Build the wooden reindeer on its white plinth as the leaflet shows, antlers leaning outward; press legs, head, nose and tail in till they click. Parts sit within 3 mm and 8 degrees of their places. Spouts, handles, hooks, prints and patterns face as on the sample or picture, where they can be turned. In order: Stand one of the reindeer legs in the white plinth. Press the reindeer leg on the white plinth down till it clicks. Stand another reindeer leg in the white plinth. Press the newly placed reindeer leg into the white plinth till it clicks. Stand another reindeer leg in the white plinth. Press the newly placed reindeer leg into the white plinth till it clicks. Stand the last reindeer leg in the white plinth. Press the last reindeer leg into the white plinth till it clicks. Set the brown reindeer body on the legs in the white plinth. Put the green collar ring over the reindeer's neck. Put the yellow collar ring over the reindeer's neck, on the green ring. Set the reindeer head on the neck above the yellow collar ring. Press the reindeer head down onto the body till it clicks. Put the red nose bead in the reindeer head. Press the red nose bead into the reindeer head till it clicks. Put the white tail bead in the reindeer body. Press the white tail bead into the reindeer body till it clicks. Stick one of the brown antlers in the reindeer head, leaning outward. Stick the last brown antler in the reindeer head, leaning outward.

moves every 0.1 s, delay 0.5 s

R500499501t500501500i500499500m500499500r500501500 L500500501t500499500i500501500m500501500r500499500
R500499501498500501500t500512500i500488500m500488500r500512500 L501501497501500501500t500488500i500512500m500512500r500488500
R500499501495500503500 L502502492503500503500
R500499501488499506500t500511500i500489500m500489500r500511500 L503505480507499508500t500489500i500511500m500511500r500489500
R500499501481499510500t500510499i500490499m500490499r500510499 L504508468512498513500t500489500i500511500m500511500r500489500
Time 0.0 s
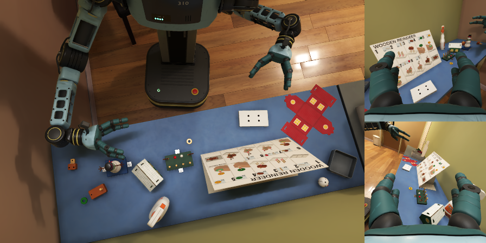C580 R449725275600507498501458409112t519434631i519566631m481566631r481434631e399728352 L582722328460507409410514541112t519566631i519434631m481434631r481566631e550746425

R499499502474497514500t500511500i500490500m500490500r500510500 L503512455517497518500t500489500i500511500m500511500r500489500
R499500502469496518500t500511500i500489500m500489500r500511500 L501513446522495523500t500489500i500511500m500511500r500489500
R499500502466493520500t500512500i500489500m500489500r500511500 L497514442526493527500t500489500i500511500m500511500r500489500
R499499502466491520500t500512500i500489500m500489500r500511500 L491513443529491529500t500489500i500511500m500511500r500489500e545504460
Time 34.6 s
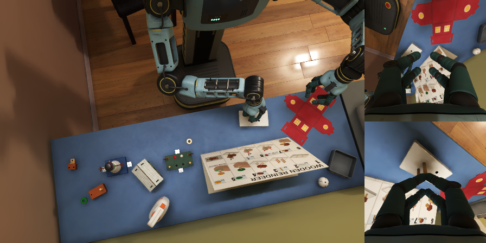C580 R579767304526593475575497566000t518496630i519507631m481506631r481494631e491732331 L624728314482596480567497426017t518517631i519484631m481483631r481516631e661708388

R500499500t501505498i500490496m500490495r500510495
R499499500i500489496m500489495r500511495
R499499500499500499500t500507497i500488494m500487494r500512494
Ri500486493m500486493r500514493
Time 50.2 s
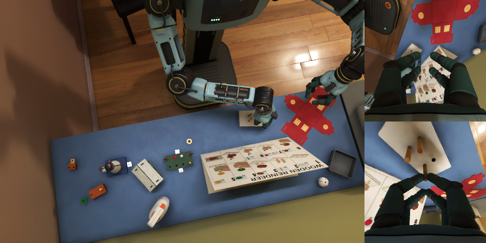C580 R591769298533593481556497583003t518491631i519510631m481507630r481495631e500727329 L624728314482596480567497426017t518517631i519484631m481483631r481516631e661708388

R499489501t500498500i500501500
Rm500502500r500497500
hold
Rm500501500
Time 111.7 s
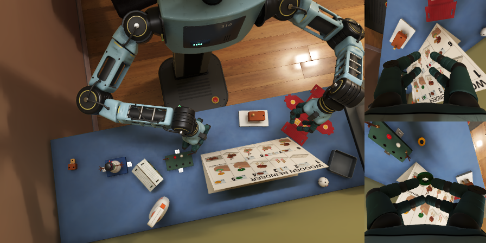C580 R519744276528595484551499586018t519483609i519517609m481506608r481493608e431706303 L608728290481596480567497426017t518517631i519484631m481483631r481516631e646708364

R556507524499495500500t500503498m500498498r500502498
R555508525499495500500i500496498m500497498r500503498
R555508525499494500500t500504498i500495498m500496498r500504498
R555510524499494500500i500494497m500496497r500504497
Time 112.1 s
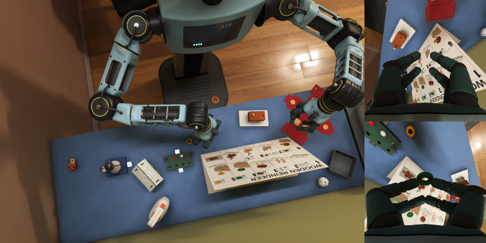C580 R533745282528595485547500588018t519483609i519517609m481506608r481493608e443708298 L608728290482596480567497426017t518517631i519484631m481483631r481516631e646708364

R555511524499495500500t500504498m500495497r500505497
R554512523499495500500i500493496
R551513523499496500500i500492496
R543514520499496499500
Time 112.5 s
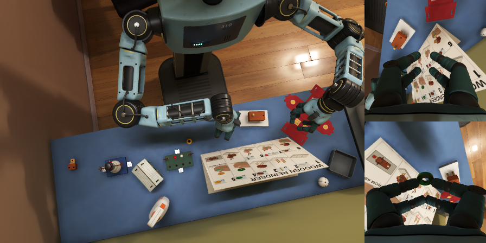C580 R553748290528595486541501591018t519483609i519517609m481506608r481494608e462711294 L608728290482596480567497426017t518517631i519484631m481483631r481516631e646708364

R534515516500497499500
R521513510500498499500
R512510506
R504506502
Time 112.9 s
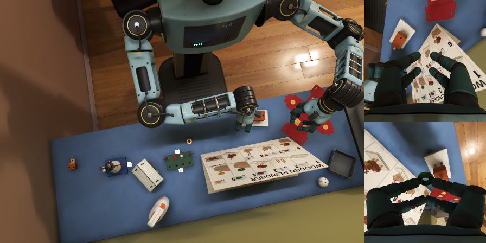C580 R572753297527595487536503593018t519484609i519517609m481506608r481494608e481711296 L608728290482596480567497426017t518517631i519484631m481483631r481516631e646708364

Rt500503498i500495496m500497498r500503498
Rt500502499i500496498m500499499r500501499
hold
hold
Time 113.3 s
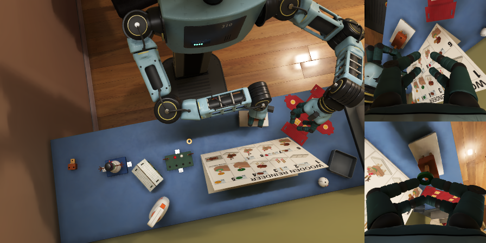C580 R581757301528595487533503594018t519483609i519517610m481506608r481494608e490712299 L608728290481596480567497426017t518517631i519484631m481483631r481516631e646708364

Rm500498499r500502499
hold
hold
R499501501
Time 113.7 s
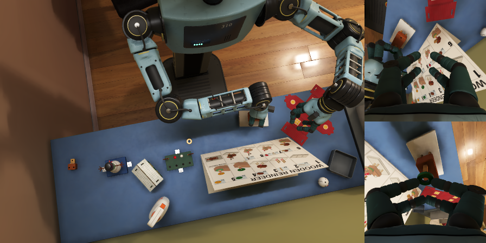C580 R582758301528595487533503594018t519483609i519517610m481506608r481494608e491713300 L608728290481596480567497426017t518517631i519484631m481483631r481516631e646708364

R499503501500499501500
R499505501
R499507501
R498508501
R498509501
R498510501
R499510500
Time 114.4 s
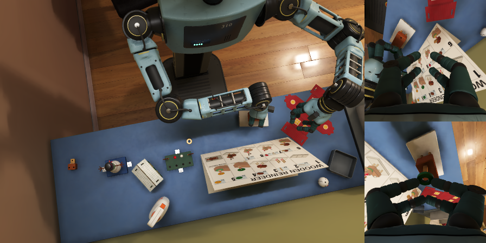C580 R582759302528595488533503595018t519483609i519517610m481506608r481494608e491713300 L608728290481596480567497426017t518517631i519484631m481483631r481516631e646708364

R499510500
R499509501
R499508501
R499505501
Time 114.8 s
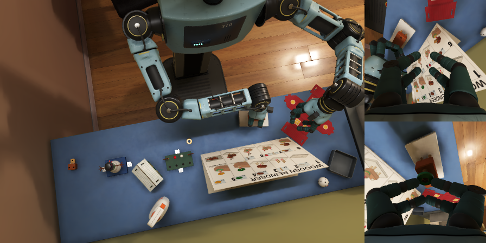C580 R582762302528595488532503595018t519483609i519517610m481506608r481494608e491714300 L608728290481596480567497426017t518517631i519484631m481483631r481516631e646708364

hold
hold
R499500501
hold
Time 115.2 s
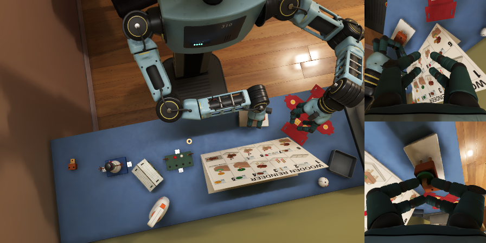C580 R582766302528595488532503595018t519483609i519517610m481506608r481494608e490716301 L608728290481596480567497426017t518517631i519484631m481483631r481516631e646708364

hold
hold
hold
R499499500t500501500i500498499m500499500r500501500
Rt500500499i500501500m500500499r500500499
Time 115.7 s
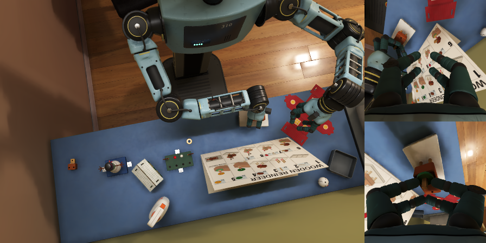C580 R582767302528595488532503595018t519483609i519517610m481506608r481494608e490716301 L608728290481596480567497426017t518517631i519484631m481483631r481516631e646708364

R499498500t500498500i500502500m500502500r500498500
Rt500495500i500505500m500504500r500496500
R499497501t500492500i500507500m500514500r500486500
R499495501t500496500i500504499m500514500r500486500
R499489501m500511500r500489500
R499483501
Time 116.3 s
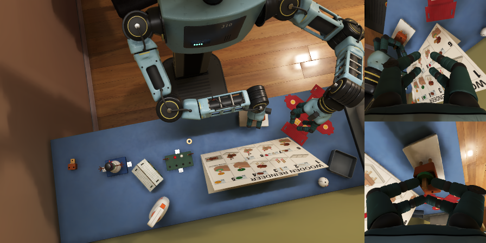C580 R582767302528595488532503595018t519483609i519517610m481507609r481493609e490716301 L608728290481596480567497426017t518517631i519484631m481483631r481516631e646708364

R499478501i500499500
R499475501
R499478501
R499483501
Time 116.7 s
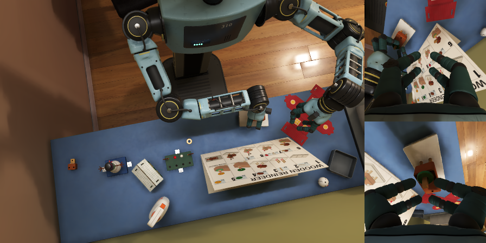C580 R582766302528595488532503595030t519477609i519523609m481517609r481483609e490716301 L608728290481596480567497426017t518517631i519484631m481483631r481516631e646708364

R499490500
hold
hold
hold
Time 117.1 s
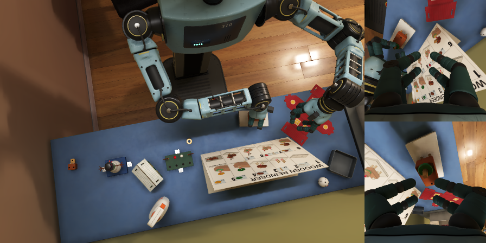C580 R582758302528595488532503595029t519477609i519522609m481522609r481478609e491713300 L608728290481596480567497426017t518517631i519484631m481483631r481516631e646708364

hold
hold
hold
R494499499500502500500t500501500i500498500m500499500r500501500
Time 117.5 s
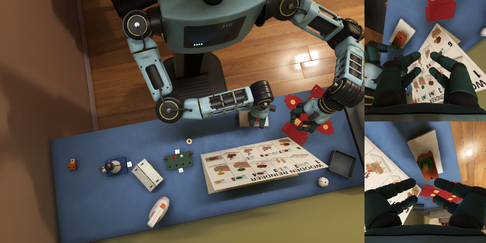C580 R582755301528595488532503595029t519477609i519522609m481522609r481478609e491712299 L608728290481596480567497426017t518517631i519484631m481483631r481516631e646708364

R489500497500504500500t500503499i500496498m500496498r500504498
R479500493500509501500t500501500i500499500m500499500r500501500
R471501490501512501500t500502499i500497499m500496499r500504499e479501493
R462501486501516501500i500499500m500499500r500501500e469501491
R456503484501519501500t500502499i500496499m500497499r500503499
R452504482500521501500t500500501i500501501m500501501r500499501
R450506482500522501500t500500501
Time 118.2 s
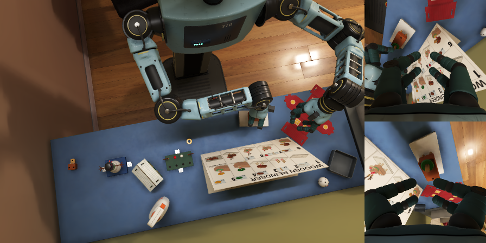C580 R579755300527595487536503593024t519479608i519520608m481520608r481480608e489712299 L608728290481596480567497426017t518517631i519484631m481483631r481516631e646708364

R450508482500522500500
R450510482500521500500
R450511482500521500500
R450512481500521500500
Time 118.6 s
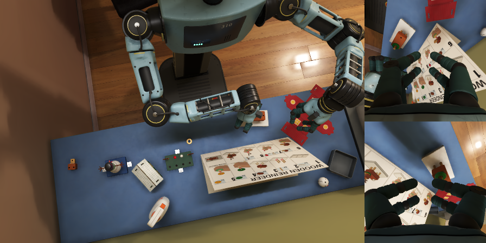C580 R565756295523596482555502583021t519481608i519518608m481518608r481482608e477713296 L608728290481596480567497426017t518517631i519484631m481483631r481516631e646708364

R450514481499522500500
R449516480499521499500
R449518479498521499500
R449519479498521499500
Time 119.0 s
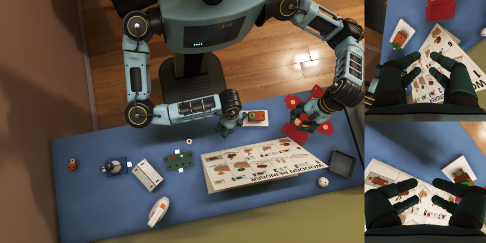C580 R548759288518596477574502567023t519480609i519520609m481519609r481481609e462715296 L608728290481596480567497426017t518517631i519484631m481483631r481516631e646708364

R451521480498520499500
R456523481498518498500
R464524484498515499500
R473524488498511499500
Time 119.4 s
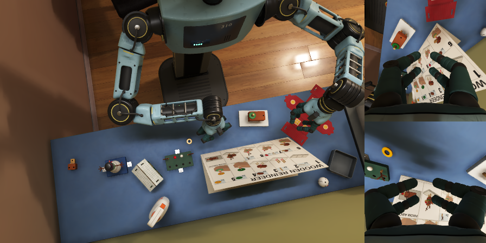C580 R531764281513595472589501546023t519480609i519520609m481519609r481481609e447717300 L608728290481596480567497426017t518517631i519484631m481483631r481516631e646708364

R484519493
R492515497499503500500
hold
hold
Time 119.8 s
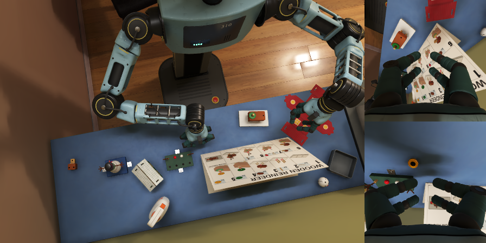C580 R515772274508594468597500525023t519480609i519520609m481519609r481481609e435718306 L608728290481596480567497426017t518517631i519484631m481483631r481516631e646708364

hold
hold
hold
hold
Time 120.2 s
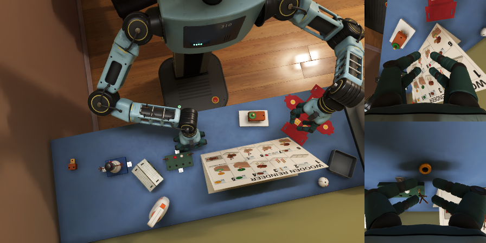C580 R511778272506594466598500519023t519480609i519520609m481519609r481481609e433719308 L608728290481596480567497426017t518517631i519484631m481483631r481516631e646708364

hold
R499502501
R500504501
R500508501500500499500
R500510501
R499511501
R499511501
R499508501
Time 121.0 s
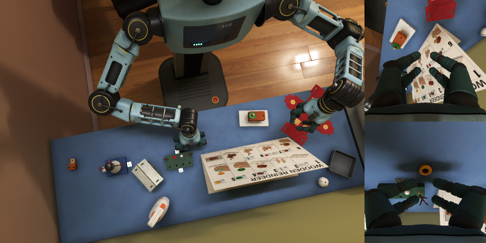C580 R511778272506594466598500519023t519480609i519520609m481519609r481481609e433719308 L608728290481596480567497426017t518517631i519484631m481483631r481516631e646708364

R500506501
hold
hold
hold
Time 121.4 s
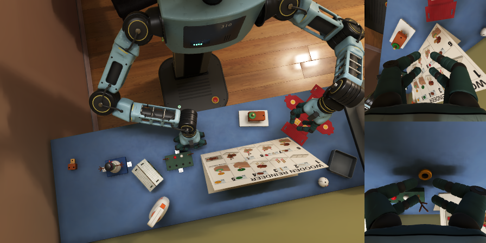C580 R511782272507594466598500519023t519480609i519520609m481519609r481481609e433721309 L608728290481596480567497426017t518517631i519484631m481483631r481516631e646708364

hold
hold
hold
hold
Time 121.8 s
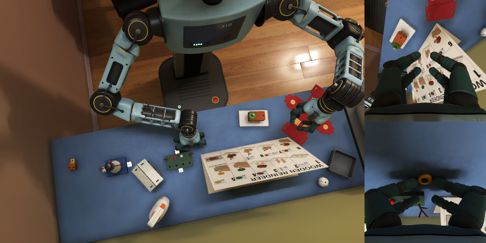C580 R511784273507594466598500519023t519480609i519520609m481519609r481481609e434721309 L608728290481596480567497426017t518517631i519484631m481483631r481516631e646708364

R499500500501501500500t500505500i500495500m500495500r500505500
hold
R499500500t500505500i500495500m500495500
Rt500505500i500495500m500495500r500505500
R499500501t500503500i500497500m500495500r500505500
Rt500499500i500501500m500495500r500505500
Ri500500499m500495500r500505500
Rm500495500r500505500
Rm500495500r500505500
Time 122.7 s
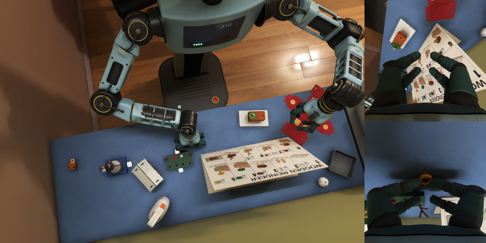C580 R511784272507594467598499518015t519485609i519516609m481515609r481485609e434721309 L608728290481596480567497426017t518517631i519484631m481483631r481516631e646708364

Rm500496500r500505500
Rt500502499i500498499m500499499r500501499
R499499500i500497499m500499498r500501498
R499498500
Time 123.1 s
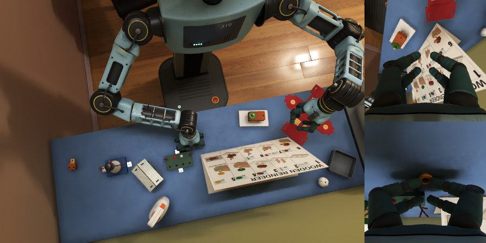C580 R511784272507594467598499518014t519485609i519515609m481509609r481491609e434721309 L608728290481596480567497426017t518517631i519484631m481483631r481516631e646708364

R499497500t500502499i500496499m500498498r500502498
R500493501
R500489501
R501482502500499500500
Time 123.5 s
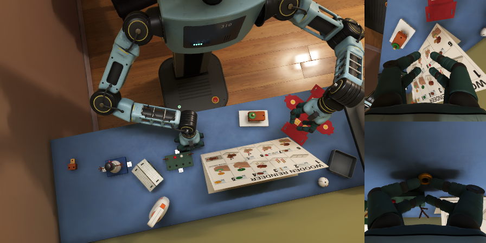C580 R511784272507594467598499518014t519485609i519515609m481507610r481494610e434721309 L608728290481596480567497426017t518517631i519484631m481483631r481516631e646708364

R504475503500498501500
R511470507500495501500e506490490
R521468510501491501500
R532470516502487501500i500496497
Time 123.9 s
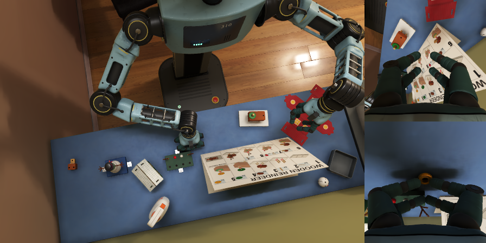C580 R511783272507594467598499518013t519485609i519514609m481507608r481493608e434721309 L608728290481596480567497426017t518517631i519484631m481483631r481516631e646708364

R542473520502483501500
R548476522502480501500
R550478523502478501500
R551481523502478500500
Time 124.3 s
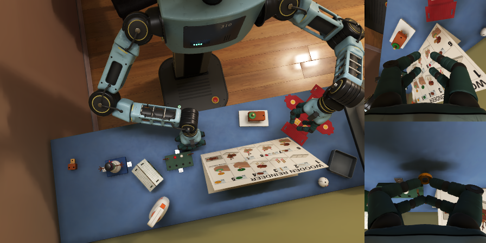C580 R512776273507594467598500521013t519485609i519514609m481507608r481493608e434719307 L608728290481596480567497426017t518517631i519484631m481483631r481516631e646708364

R551482522501478500500
R551484522501478499500
R550485522501478499500t500503499m500498498
R549487521500478499500i500495497m500497498r500503498
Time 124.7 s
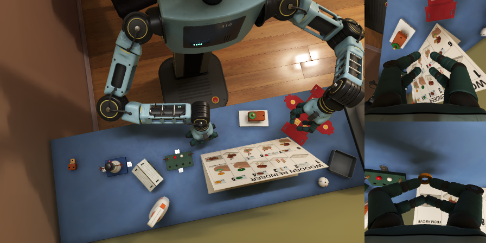C580 R526766279511595471592501538013t519485609i519514609m481507608r481493608e443717302 L608728290482596480567497426017t518517631i519484631m481483631r481516631e646708364

R549489521500478499500i500494496
R549490520499478498500t500504498m500496498r500504498
R549492520499478498500i500493495m500495497r500504497
R546494519499479497500t500505497r500505497
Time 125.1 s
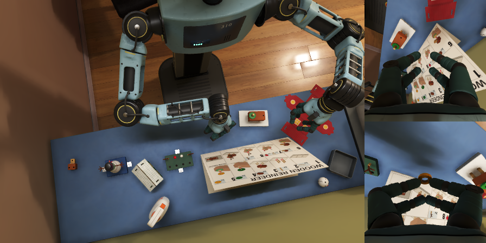C580 R546759287518596477577500564013t519485609i519514609m481507608r481493608e462716296 L608728290482596480567497426017t518517631i519484631m481483631r481516631e646708364

R543498519499480497500
R536502516499483497500
R527506512498487498500
R517508508499492498500
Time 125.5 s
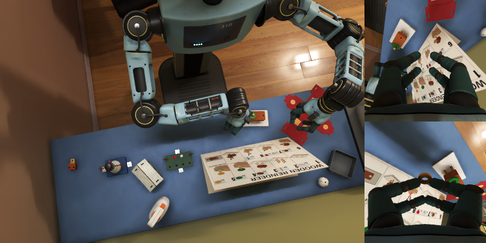C580 R564756294524596483558500582013t519485609i519514609m481506608r481494608e477714296 L608728290481596480567497426017t518517631i519484631m481483631r481516631e646708364

R508509504
Rt500504498i500495497m500497498r500503498
Rt500503499i500496498m500499499r500501499
hold
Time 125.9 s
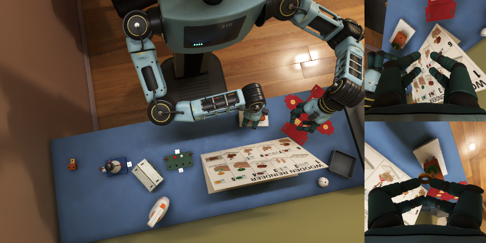C580 R579755300530595488538500593013t519485609i519514609m481506608r481494608e488713298 L608728290481596480567497426017t518517631i519484631m481483631r481516631e646708364

R499500501
hold
hold
hold
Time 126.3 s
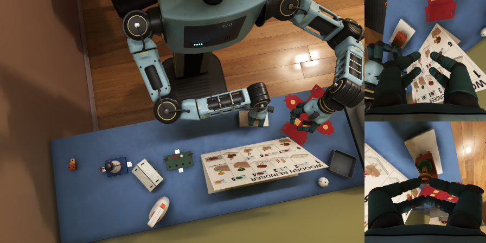C580 R582758302531594489533500594013t519485609i519514609m481506608r481494608e489714299 L608728290481596480567497426017t518517631i519484631m481483631r481516631e646708364

R499501500499500500500
R498502500
R498504501498499500500
R498505501498499501500
R499506501
R499507500
R499508501
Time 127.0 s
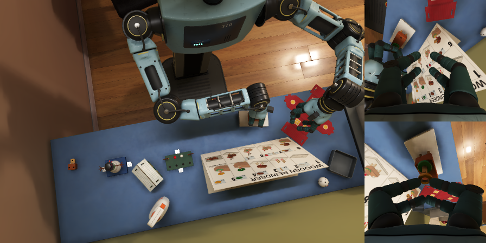C580 R582759302531594488533501594013t519486610i519514609m481506608r481493608e489714299 L608728290481596480567497426017t518517631i519484631m481483631r481516631e646708364

R499508501
R499508501
R499507501
R499506501
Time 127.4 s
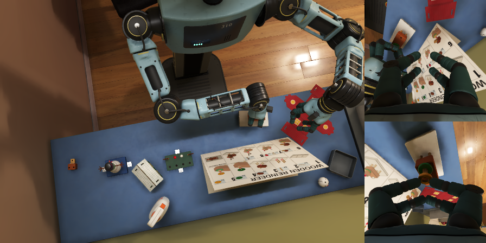C580 R582761302531594487532503595013t519486610i519514609m481506608r481493608e489714300 L608728290481596480567497426017t518517631i519484631m481483631r481516631e646708364

R499504501
hold
hold
hold
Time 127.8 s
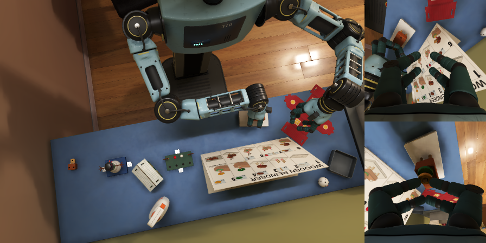C580 R582764302530594487532503595013t519486610i519514609m481506608r481493608e489715300 L608728290481596480567497426017t518517631i519484631m481483631r481516631e646708364

hold
hold
hold
hold
